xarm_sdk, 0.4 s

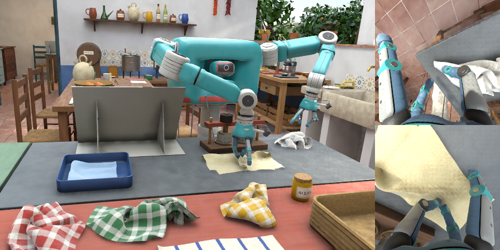R 487 -72 34, -1 0 -100, -12 -99 0, 0, tips 0 2 121, 75 0 122, 0 9 125, -76 0 122. L 239 398 71, -12 -6 -99, 97 23 -13, 27, tips 0 20 123, 95 0 110, 0 -20 124, -96 0 109. Base. Camera 1489 -644 452, -91 32 -26, 32 95 4
right.set_servo_cartesian([487.4, -71.9, 34.4, 179.8, 0.3, -6.7])
right.set_gripper_position(0)
right.move_thumb(0.0, 1.7, 121.0)
right.move_index(75.4, 0.0, 121.9)
right.move_middle(0.0, 9.2, 125.0)
right.move_ring(-75.5, 0.0, 121.7)
left.set_servo_cartesian([238.8, 398.2, 71.3, -172.6, 1.7, 103.5])
left.set_gripper_position(183)
left.move_thumb(0.0, 20.3, 123.1)
left.move_index(94.9, 0.0, 109.8)
left.move_middle(0.0, -20.3, 123.7)
left.move_ring(-95.8, 0.0, 108.9)
base.move(0.0, 0.0, 0.0)

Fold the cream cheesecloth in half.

right.set_servo_cartesian([486.7, -71.8, 14.7, 179.8, 0.3, -6.7])
right.set_gripper_position(1)
right.move_thumb(0.0, 26.9, 97.9)
right.move_index(75.5, 0.0, 121.4)
right.move_middle(0.0, -32.9, 82.0)
right.move_ring(-75.3, 0.0, 121.7)
left.set_gripper_position(181)
left.move_thumb(0.0, 20.1, 123.1)
left.move_index(97.0, 0.0, 107.8)
left.move_middle(0.0, -20.2, 123.7)
left.move_ring(-96.1, 0.0, 108.7)
